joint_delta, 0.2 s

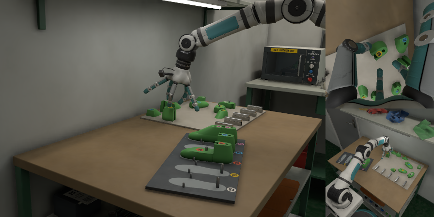R joints -10 66 49 -1 51 84, 836 134 90, 25 3 -97, 28 -96 4, 72, tips 0 -44 147, 112 -37 129, 26 36 147, -26 36 147, -113 -37 129. Torso joints 743. Base. Camera 135 1314 385, 52 -82 -23, -84 -54 3

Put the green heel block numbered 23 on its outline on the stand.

R500514499500486500491t500505500i500500500m497496500r503496500l500500500 B500500500
